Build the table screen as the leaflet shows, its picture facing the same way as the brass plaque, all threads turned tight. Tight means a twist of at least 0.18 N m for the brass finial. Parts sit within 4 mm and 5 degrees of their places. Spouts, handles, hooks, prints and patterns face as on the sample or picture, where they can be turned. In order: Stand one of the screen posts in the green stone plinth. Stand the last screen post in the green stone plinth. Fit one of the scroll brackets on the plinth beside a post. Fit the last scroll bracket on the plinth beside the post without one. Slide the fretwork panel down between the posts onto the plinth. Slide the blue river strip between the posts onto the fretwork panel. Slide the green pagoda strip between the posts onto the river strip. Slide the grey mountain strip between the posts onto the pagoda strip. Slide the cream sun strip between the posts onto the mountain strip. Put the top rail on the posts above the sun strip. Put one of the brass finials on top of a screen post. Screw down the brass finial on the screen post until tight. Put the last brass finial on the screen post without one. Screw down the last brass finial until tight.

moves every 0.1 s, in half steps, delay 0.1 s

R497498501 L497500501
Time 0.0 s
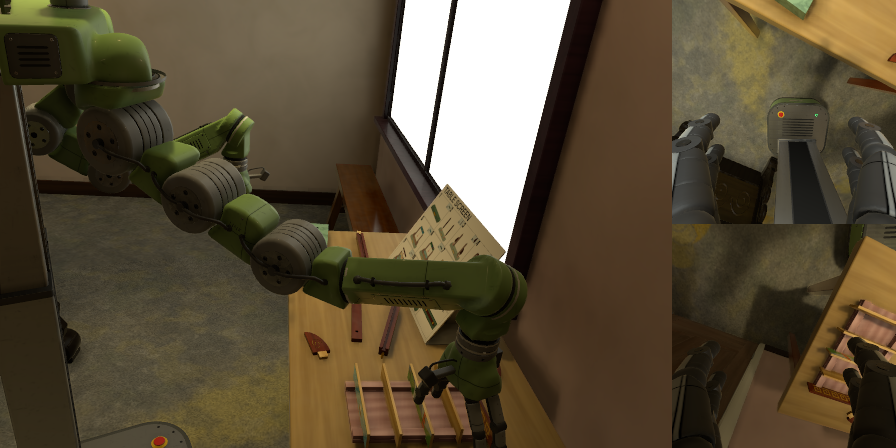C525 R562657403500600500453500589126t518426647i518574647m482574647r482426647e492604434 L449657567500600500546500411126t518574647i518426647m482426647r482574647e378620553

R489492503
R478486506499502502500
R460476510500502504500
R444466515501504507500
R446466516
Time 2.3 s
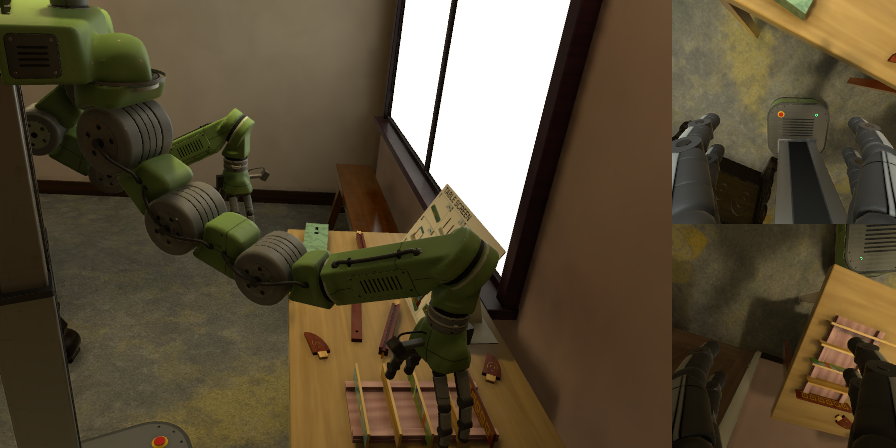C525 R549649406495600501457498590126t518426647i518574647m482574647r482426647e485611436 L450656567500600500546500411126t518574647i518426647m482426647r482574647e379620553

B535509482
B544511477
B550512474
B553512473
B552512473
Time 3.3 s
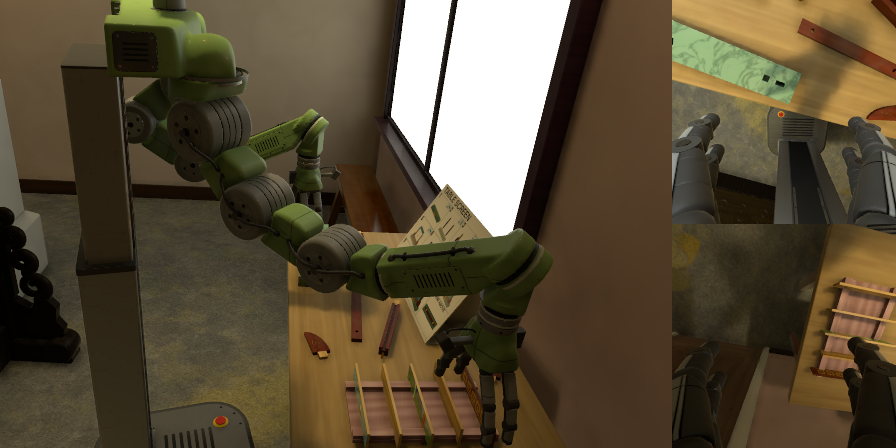C525 R569649409495600501471498596126t518426647i518574647m482574647r482426647e509611447 L495657583499600500532500405126t518574647i518426647m482426647r482574647e421620580

hold
hold
hold
hold
hold
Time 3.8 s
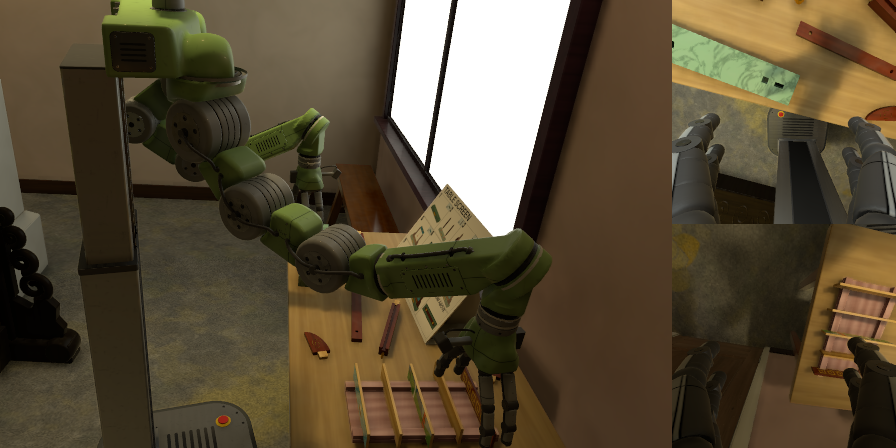C525 R567649408496600501472497596126t518426647i518574647m482574647r482426647e510611448 L495656582500600500531500405126t518574647i518426647m482426647r482574647e423620581

hold
hold
hold
hold
R495496502
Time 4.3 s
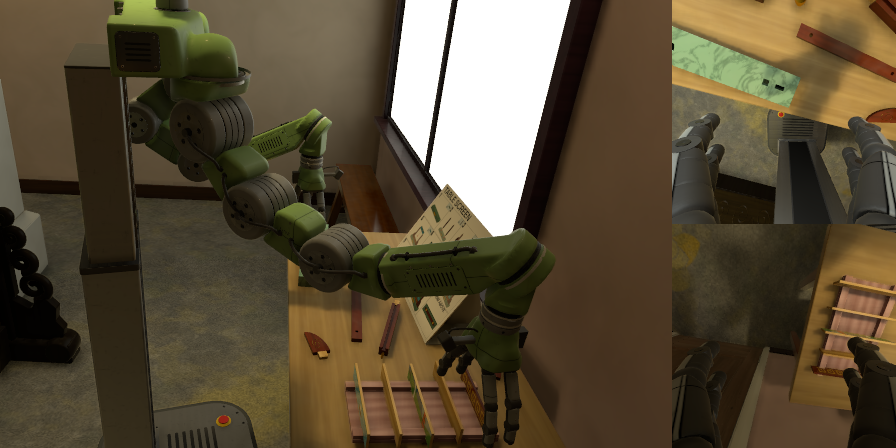C525 R569649409495600501472498596126t518426647i518574647m482574647r482426647e510611448 L496657583500600500532500405126t518574647i518426647m482426647r482574647e423620581

L501500503t500495500i500505500m500505500r500495500
L503504506500498500500t500489500i500511500m500511500r500489500
L509508509500494500500t500488500i500512500m500512500r500488500
R497498501 L514510512500490500500t500490500i500511500m500511500r500489500
L520514518500486500500t500493500i500511500m500511500r500489500
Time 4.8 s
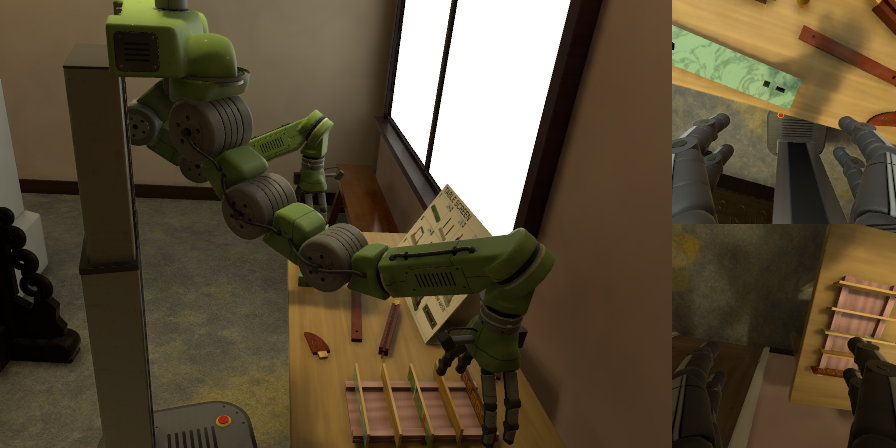C525 R569649409495600501472498596126t518426647i518574647m482574647r482426647e510611448 L498658584500600500534500406109t518562647i518438647m482438647r482562647e425621581

L526520523500480500500t500495500i500511500m500511500r500489500
L531524526501474498500t500495500i500511500m500511500r500489500
L536524526501470498500t500494500i500511500m500511500r500489500
L536524526499468497500t500493500i500511500m500511500r500489500e535512508
L534524525499468497500t500492500i500511500m500511500r500489500e532506508
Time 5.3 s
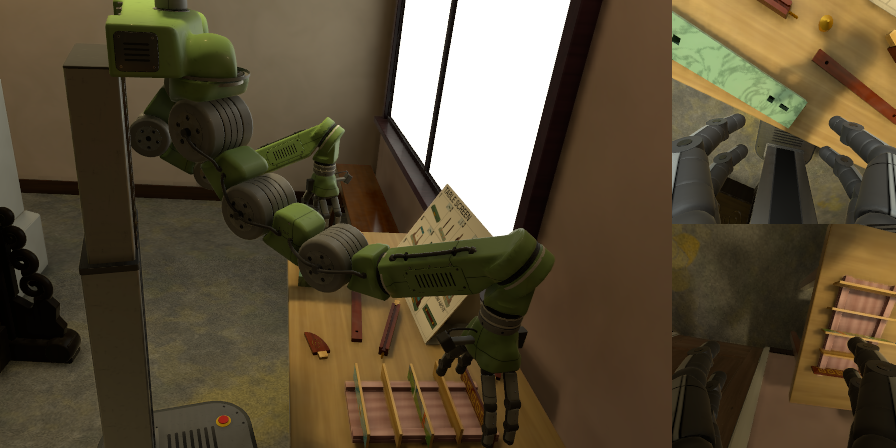C525 R569649408495600501472498596126t518426647i518574647m482574647r482426647e510611448 L506664590499600500554501416083t518553647i518454647m482454647r482546647e433625582

L532524524501468498500t500491500i500512500m500512500r500488500e532506508
L530522523501470498500t500491500i500512500m500512500r500488500
L531522522501470498500t500491500i500512500m500512500r500488500
L532520520500468500500t500490500i500506500m500506500r500494500
L532520520500468500500t500488500i500505500m500505500r500495500
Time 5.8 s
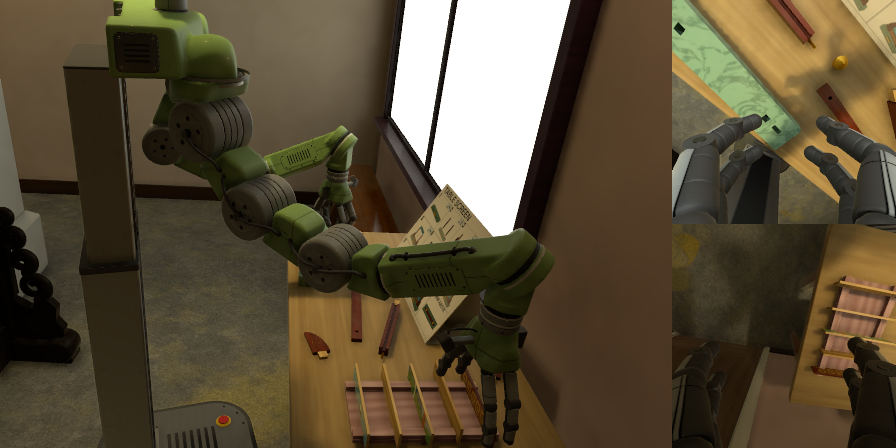C525 R568649408495600501472498596126t518426647i518574647m482574647r482426647e510611448 L515670596499600500575500434052t518539647i518471647m482471647r482529647e441628584

L532522520499468497500t500492500i500502500m500502500r500499500
L532522517499468497500t500492498i500514496m500514496r500486496
L532520517501468498500t500498500i500501500m500501500r500499500
L533520518501470498500t500497500
L535522519501470498500
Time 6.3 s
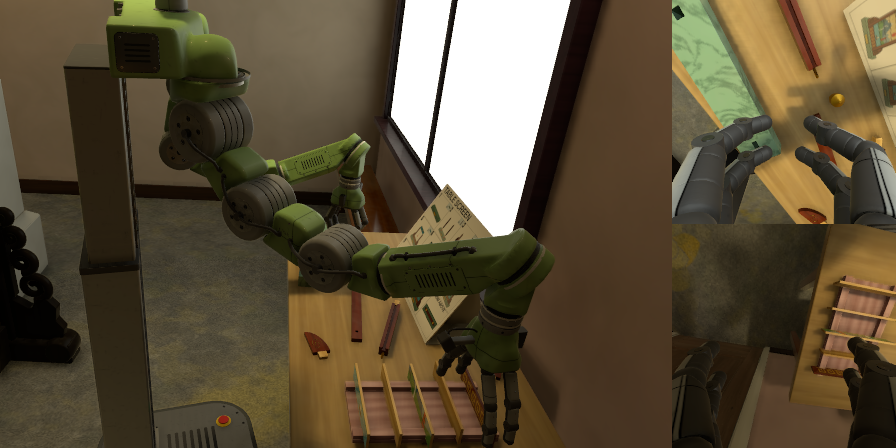C525 R569649408495600501472498596126t518426647i518574647m482574647r482426647e510611448 L524676601499600500591500459033t518527646i518479646m482479646r482522646e450631586

L535524519501468498500
L537524520501468498500
L538524518501468498500
L541524518501470498500
L538524518499472497500
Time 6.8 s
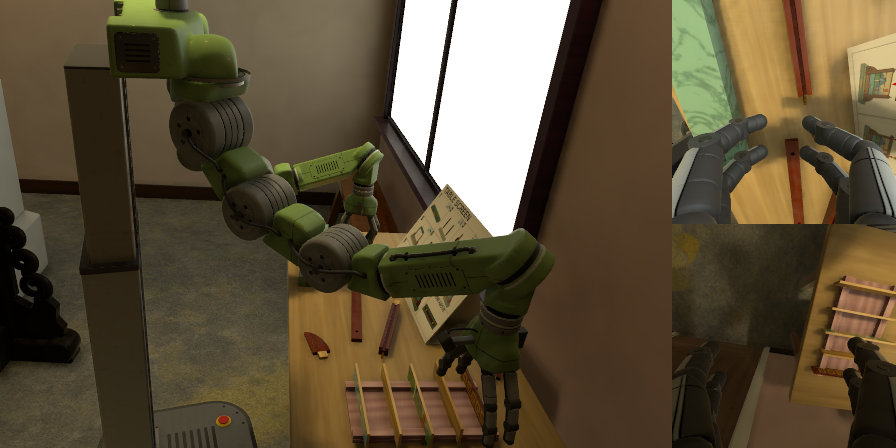C525 R569649408495600501472498596126t518426647i518574647m482574647r482426647e510611448 L535683605499600500599501487035t518526647i518475647m482475647r482526647e459632589

L534522516499476497500
L529518514501482498500
L520514509500486500500
L511514506
L503518504501496498500
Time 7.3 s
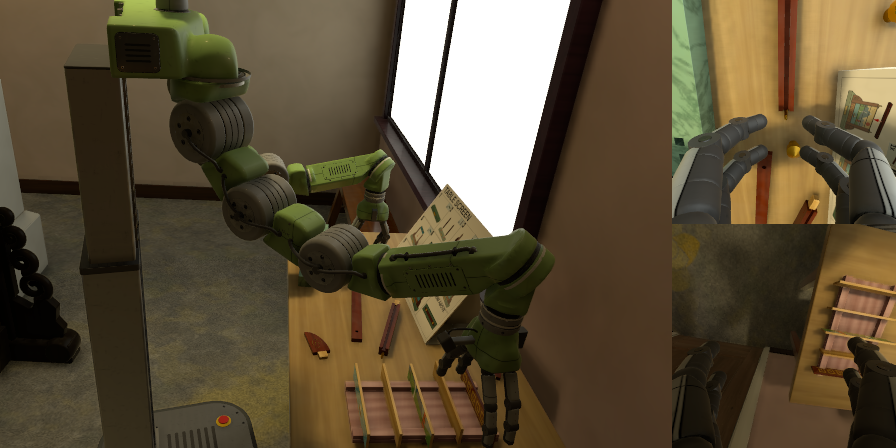C525 R569649408495600501472498596126t518426647i518574647m482574647r482426647e510611448 L543688609499600500600501505035t518526647i518475647m482475647r482526647e468631592

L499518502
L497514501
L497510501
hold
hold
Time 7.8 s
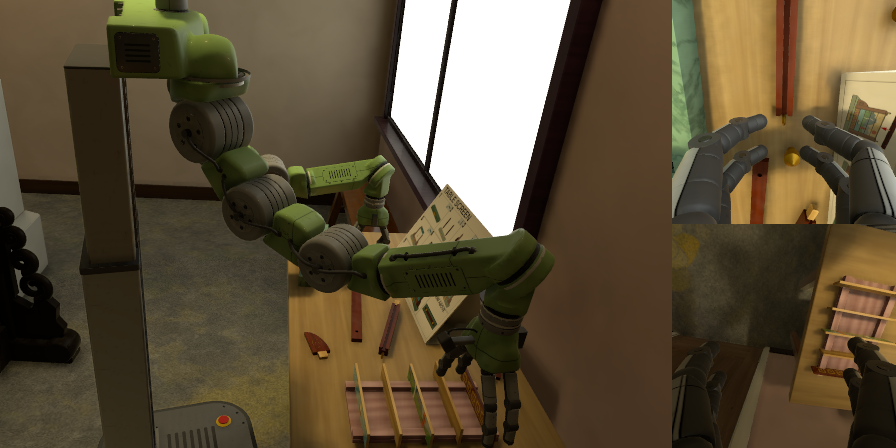C525 R569649408495600501472498596126t518426647i518574647m482574647r482426647e510611448 L544692609500600500600500506035t518526647i518475647m482475647r482526647e468632592

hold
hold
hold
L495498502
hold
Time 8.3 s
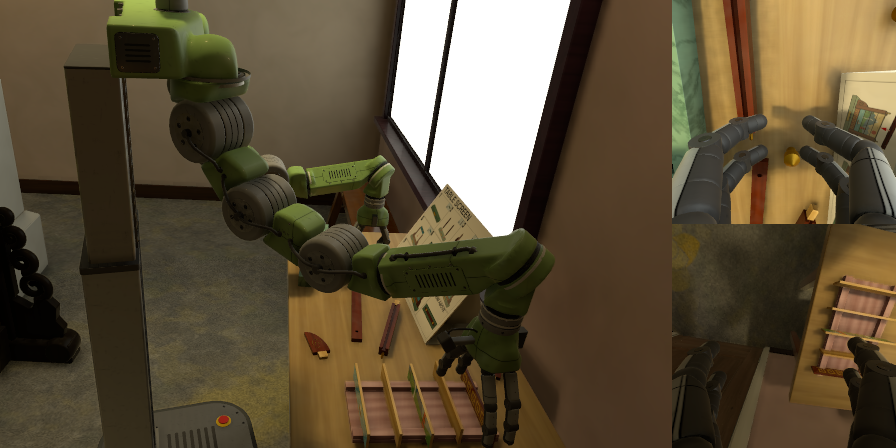C525 R569649408495600501472498596126t518426647i518574647m482574647r482426647e510611448 L544692609500600500600500506035t518526647i518475647m482475647r482526647e468632592

L496498503
hold
hold
L487492500499500502500
L472484496499500506500
L453480490499498511500
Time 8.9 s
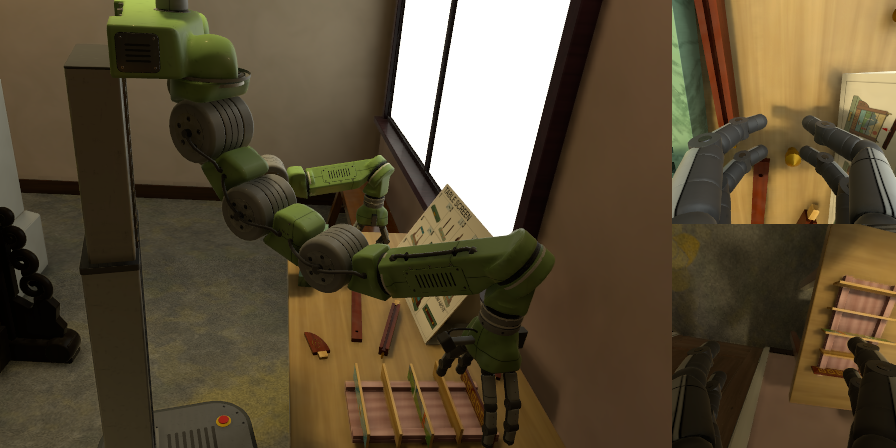C525 R569649408495600501472498596126t518426647i518574647m482574647r482426647e510611448 L543692609500600500600500506035t518526647i518475647m482475647r482526647e467632592

L437480482498498517500
L430486466497498521500
L434494455499496522500
L451502457499498518500
L468508467498498512500
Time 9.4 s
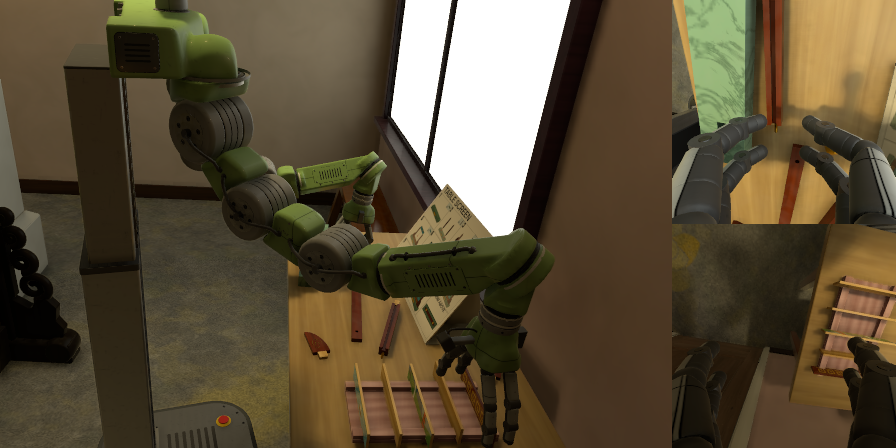C525 R568649408495600501472498596126t518426647i518574647m482574647r482426647e510611448 L527688602486599499599514508035t518526647i518475647m482475647r482526647e461632589

L484516484
L493522496
L497516501
hold
hold
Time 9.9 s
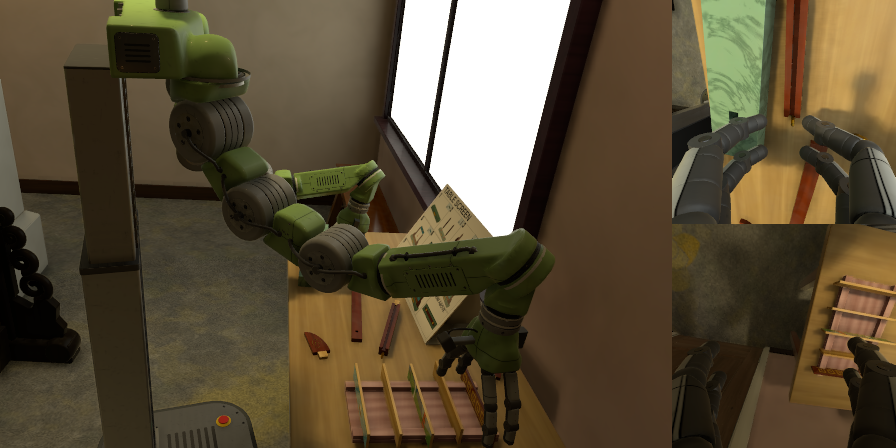C525 R569649409495600501472498596126t518426647i518574647m482574647r482426647e510611448 L523692598480598498598520508035t518526647i518475647m482475647r482526647e459634587

hold
L505514503500502500500
L511532506
L510550508
L504558505501500498500
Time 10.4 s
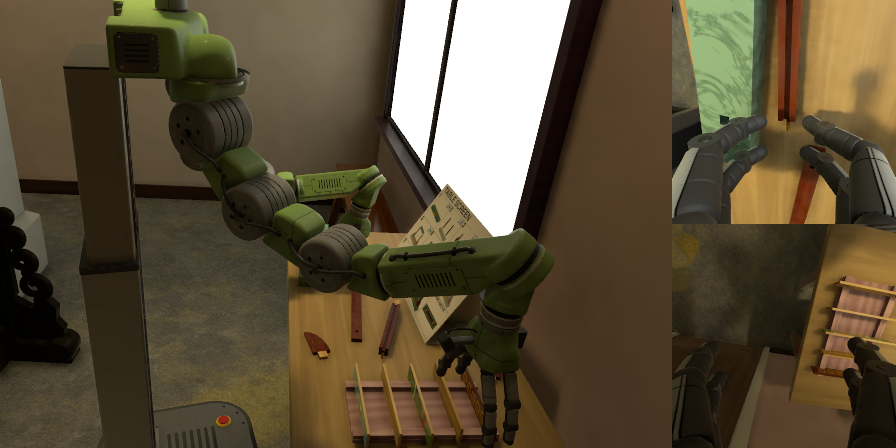C525 R568649408495600501472498596126t518426647i518574647m482574647r482426647e510611448 L525696598480598498598520508035t518526647i518475647m482475647r482526647e461634587

L499550502
L497532501
L497514501
hold
Lt500501500
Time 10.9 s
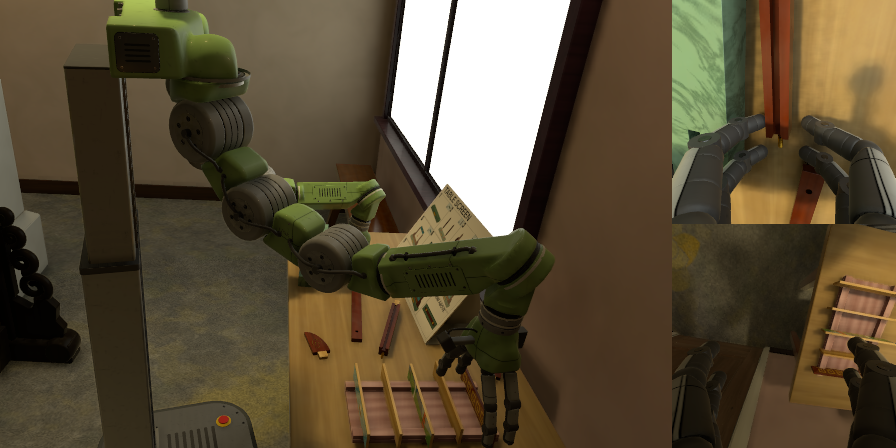C525 R568649408495600501472498596126t518426647i518574647m482574647r482426647e510611448 L526705598481598499598519508035t518525646i518474647m482475647r482525647e462637587

Lr500502500
Lt500502501
L491502500499498502500t500502501
L486502497501496503500
L487502495
L490502497499498502500t500501500
Lr500499500
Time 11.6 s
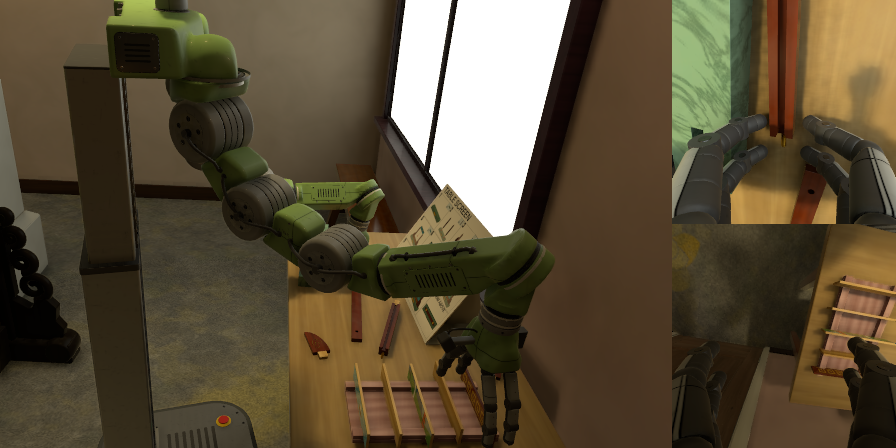C525 R569649408495600501472498596126t518426647i518574647m482574647r482426647e510611448 L525705598480598499598520510036t519526647i518474647m482475647r482526647e461638587

hold
Lt500498500i500504500m500503500r500497500
Lt500492500i500506500m500506500r500492500
Lt500489500r500490500
Lt500495500i500506500m500506500r500495500
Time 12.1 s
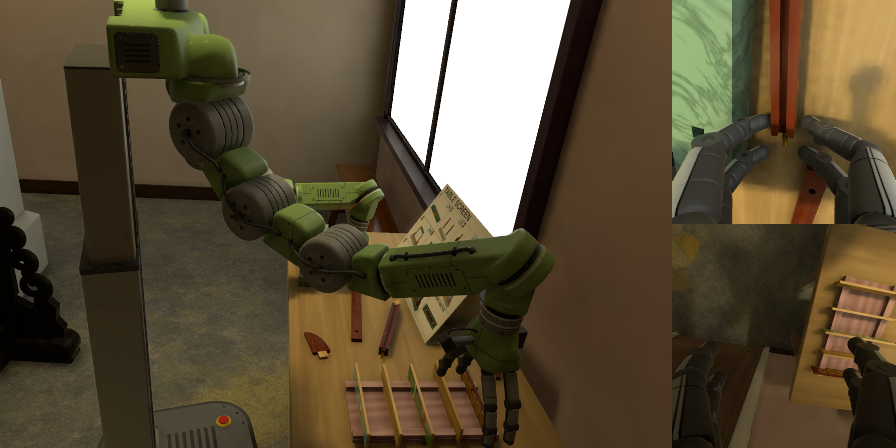C525 R569649408495600501472498596126t518426647i518574647m482574647r482426647e510611448 L524705598480598498597520510028t519522646i518478647m482478647r482522647e461638587

Lt500496500i500505500m500505500r500496500
Lt500498499i500506498m500506498r500496498
Lt500494498i500510496m500509496r500491497
Lt500491496i500514494m500511495r500488495
Li500512496r500491497
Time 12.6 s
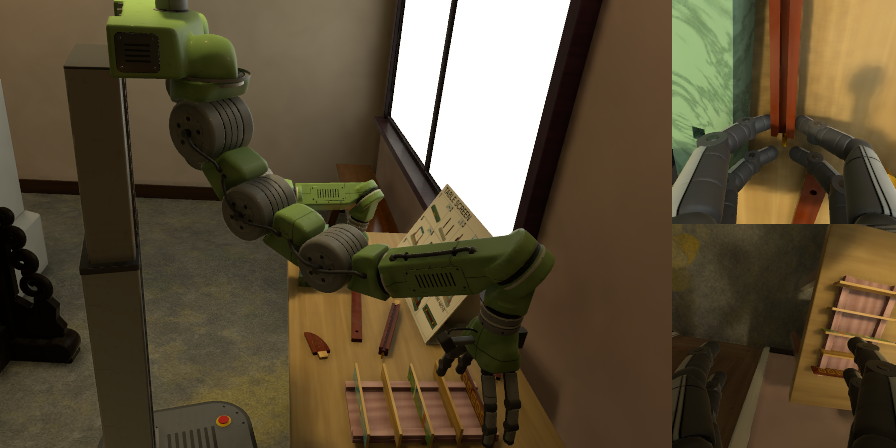C525 R569649408495600501472498596126t518426647i518574647m482574647r482426647e510611448 L524706598480598498597520510019t519518646i518482646m482488644r482512644e461638587

Lt500490497i500513496m500506498r500494498
hold
hold
hold
L499488502t500492497i500513496m500501500r500499500
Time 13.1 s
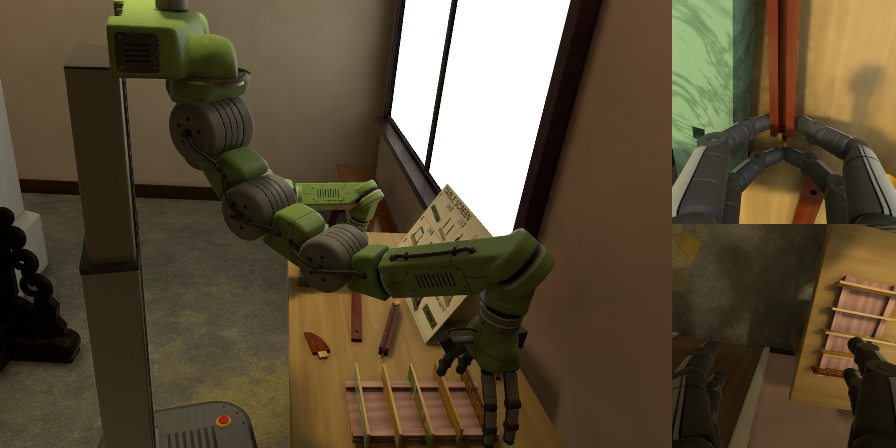C525 R569649408495600501472498596126t518426647i518574647m482574647r482426647e510611448 L524706598480598498597520510019t519517646i518482647m482493642r482506643e461638587

L498474504t500493497i500511496m500500501r500500501
L498450508t500494498i500510497m500499501r500501501
L495430513i500509497m500499501r500502501
L495414522500500496500t500495498i500508497m500498500
L493412530499500493500r500502500
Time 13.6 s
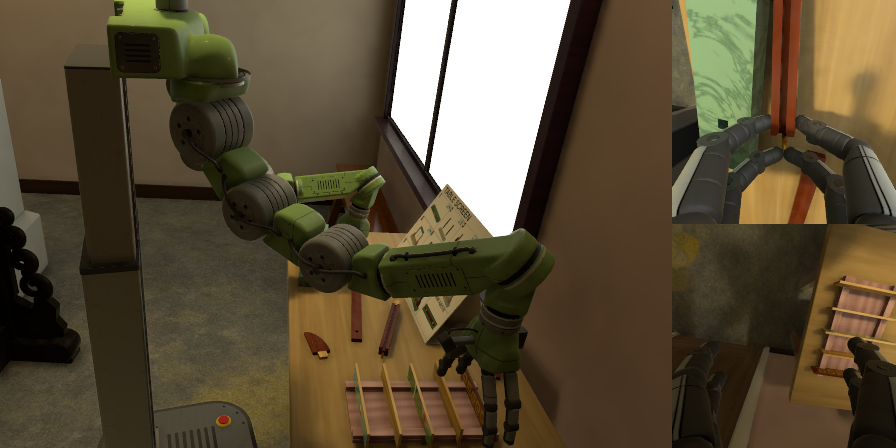C525 R569649408495600501472498596126t518426647i518574647m482574647r482426647e510611448 L524694600481598498598520510019t519517647i518482647m482492644r482508644e460635587

L492412539501500489500m500498500
L492416548502500488500i500507498
L490422556502500488500i500506498
Re502502501 L489428562500500487500e486460517
L488434568501500485500
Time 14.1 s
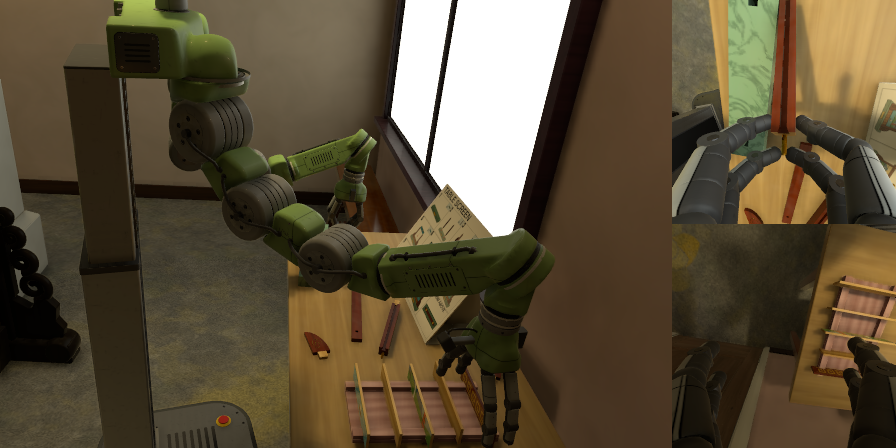C525 R569649408495600501472498596126t518426647i518574647m482574647r482426647e510611448 L523673611492600499599508510019t518518646i518482647m482490644r482510644e456628591

L489440574502500488500r500501500
L489448578502500492500
L491454584
L491464588
L489470592
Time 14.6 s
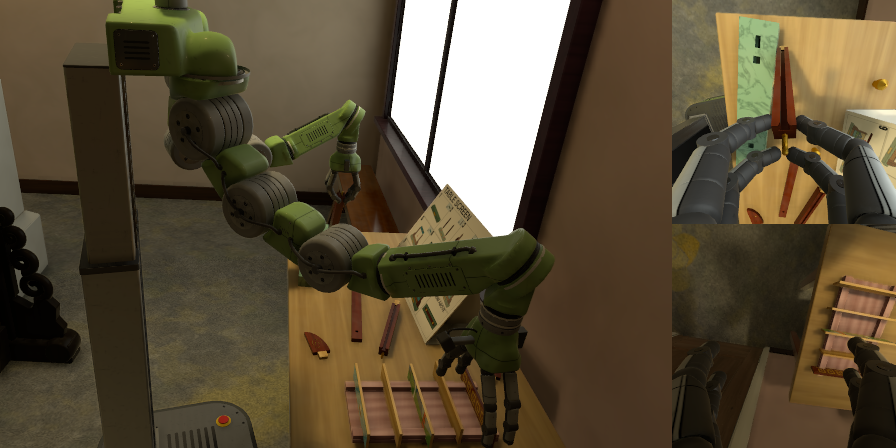C525 R568649408495600501472498596126t518426647i518574647m482574647r482426647e510611448 L520659631500600500599500510019t519517646i518482647m482490644r482510644e454620597

L489480587
L489488578
L491494559
L492500536
L495500518
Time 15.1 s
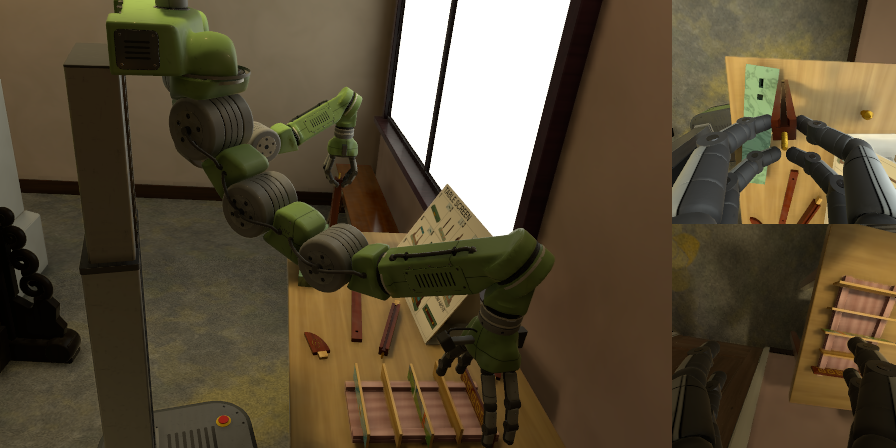C525 R568649409495600501472498596126t518426647i518574647m482574647r482426647e510611448 L518655651500600500599500510019t519517646i518482646m482490644r482510644e458614608

hold
L497502501
hold
Lt500492498i500511497m500504499r500496499
Lt500482492i500526488m500518491r500482491
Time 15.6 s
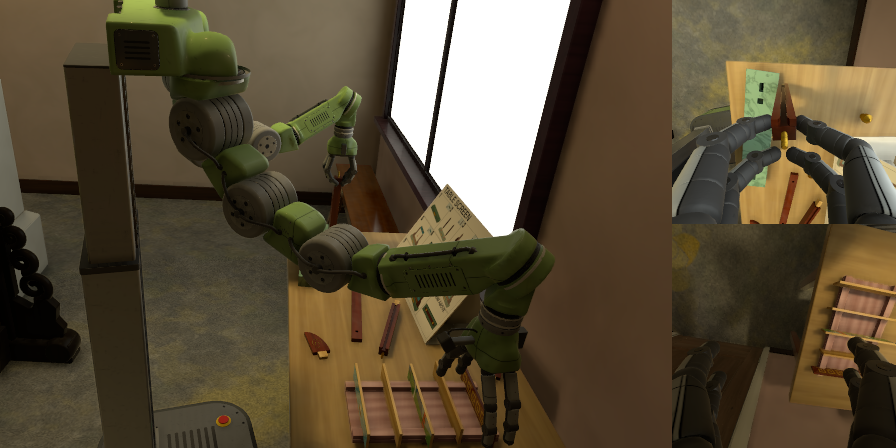C525 R569649408495600501472498596126t518426647i518574647m482574647r482426647e510611448 L518655652500600500599500510019t519517646i518482646m482490644r482510644e458614609

Lt500471484i500541475m500532479r500468479
Lt500467480i500546468m500533475r500466475
Lt500467480i500547468m500533476
hold
Lt500468481
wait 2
L497482501
L497466501
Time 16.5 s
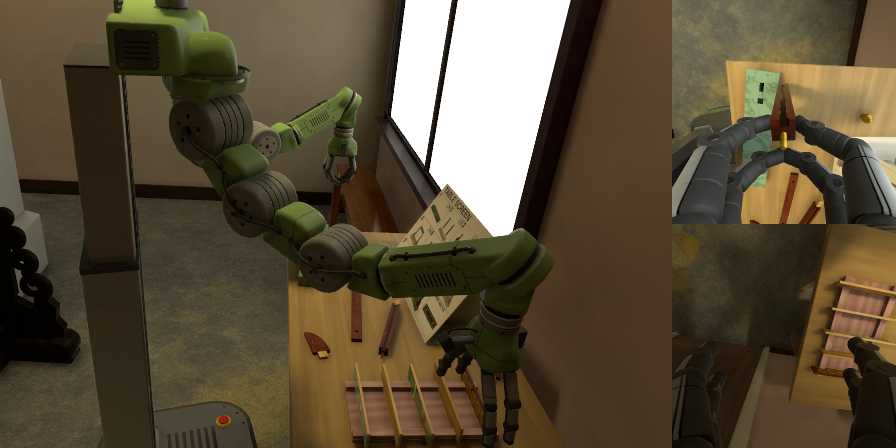C525 R569649408495600501472498596126t518426647i518574647m482574647r482426647e510611448 L518655652500600500599500510016t519515645i518483646m482495641r482505641e458614609

L498458504500496500500
L498462504498490499500
L498468504498480499500
L496478503500470500500
L496484503500464500500
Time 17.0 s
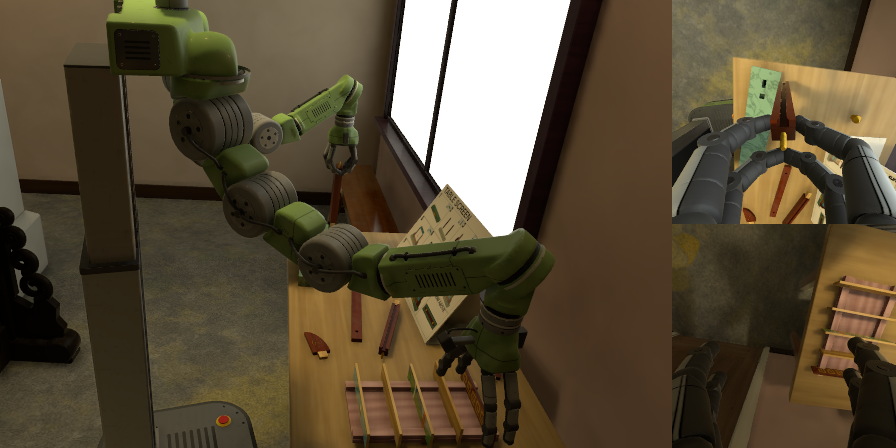C525 R569649408495600501472498596126t518426647i518574647m482574647r482426647e510611448 L518646652500600499598500520016t519515645i518483646m482495641r482505641e459608610

L496484503500460500500
L495484504498460499500
L495486504498462499500
L495488502498462499500
L495488502500462500500
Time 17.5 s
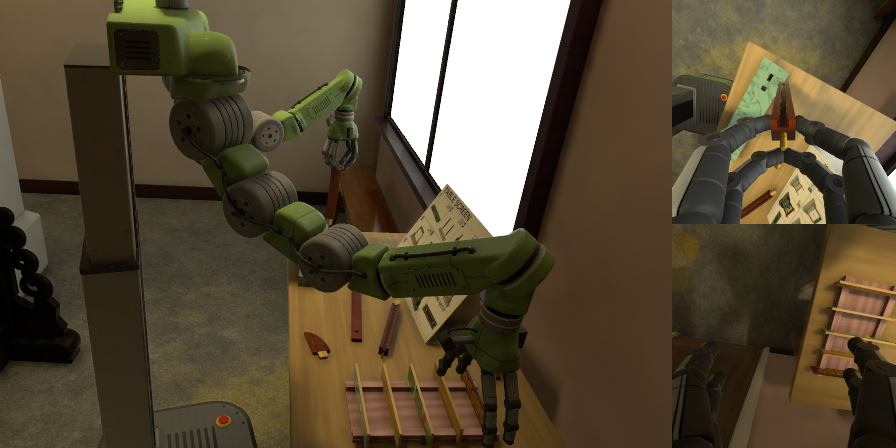C525 R569649408495600501472498596126t518426647i518574647m482574647r482426647e510611448 L518643653501600499585500553016t519515645i518483646m482495641r482505641e459607610

L494488503500462500500
L494490503500462500500
L493490505498460499500
L493490505498460499500
L491490504500462500500
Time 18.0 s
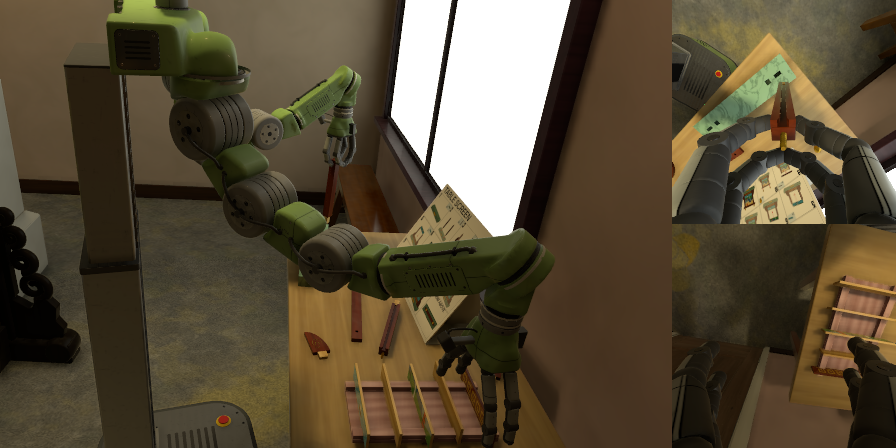C525 R569649408495600501472498596126t518426647i518574647m482574647r482426647e510611448 L517640654502600498561500579016t519515645i518483646m482495641r482505641e459606611

L492492502500462500500
L492492502501462498500
L491492504501462498500
L489492503498462499500
L489492503498462499500
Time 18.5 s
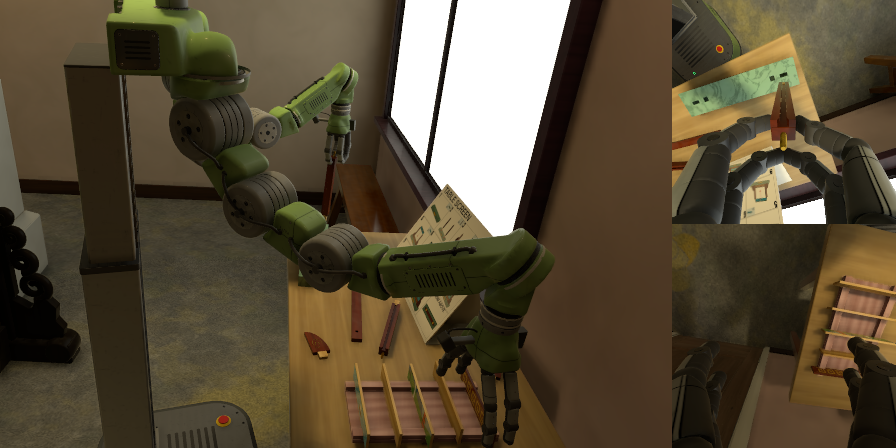C525 R569649408495600501472498596126t518426647i518574647m482574647r482426647e510611448 L516638654503600500530500596016t519515645i518483646m482495641r482505641e458605611

L489494503500462500500
L489496503500462500500
L490496501500462500500
L490496501500462500500
L487496502501460498500
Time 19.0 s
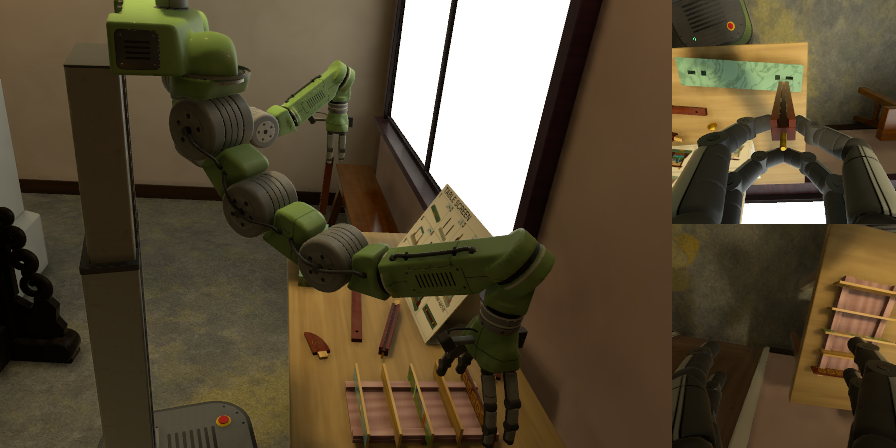C525 R569649409495600501472498596126t518426647i518574647m482574647r482426647e510611448 L514637655503600500495500600016t519515645i518483646m482495641r482505641e456604610

L487496502501460498500
L487496502500462500500
Re502502501 L487498502498462499500e493492496
L487500502498462499500e493498496
L488500500500462500500e493500496
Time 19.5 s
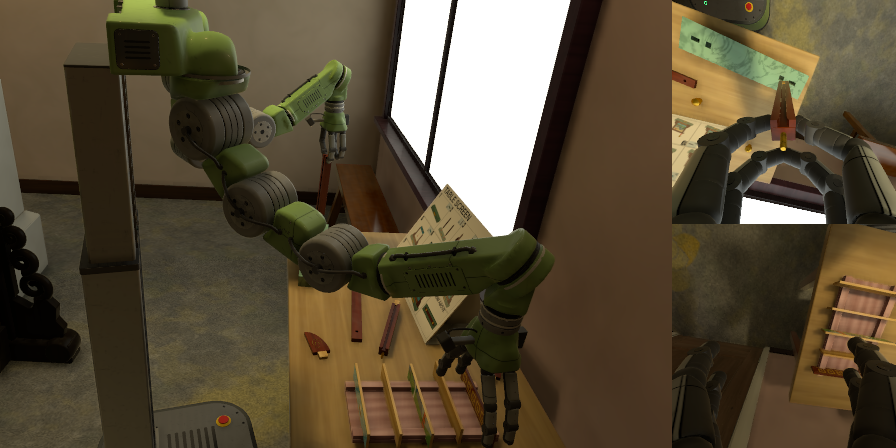C525 R569649408495600501472498596126t518426647i518574647m482574647r482426647e510611448 L511637655504600502460500592016t519515645i518483646m482495641r482505641e454604609

L488500500500462500500e496504495
L488500500500462500500e496508495
L488500500500460500500e496508498
L488502500500460500500e496508495
L487502500500462500500e496506495
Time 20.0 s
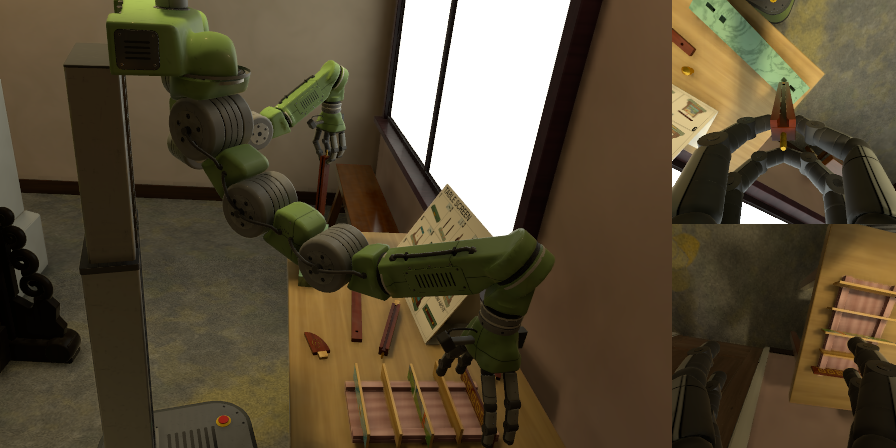C525 R569649408495600501472498596126t518426647i518574647m482574647r482426647e510611448 L509637655503600503431500572016t519515645i518483646m482495641r482505641e452606608

L487502500500462500500e494504494
L487502500500462500500e494504494
L487504500500462500500e496506495
L488504500502462501500e496506495
L488504500502462501500e496506495
